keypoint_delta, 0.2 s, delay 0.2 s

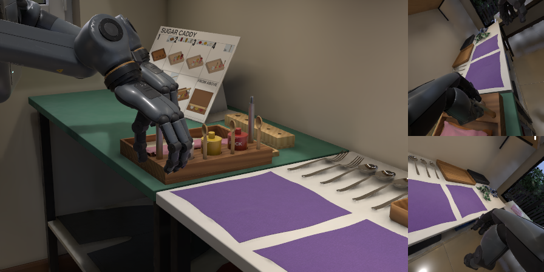R -69 307 894, 0 100 0, 88 -1 -48, 55, tips 16 11 124, 27 82 125, 6 83 125, -16 83 121. L -99 332 1224, 5 100 0, -89 4 45, 10, tips 17 -33 124, 25 -60 125, 6 -58 125, -14 -43 56. Base. Camera 1264, 0 29 96, 100 -2 0

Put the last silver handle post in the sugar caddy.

R500500500497500502504500498t500500500i500500500m500500500r500500500 L500499500495500502506500497t500504500i500495500m500495500r500500500 B500500500
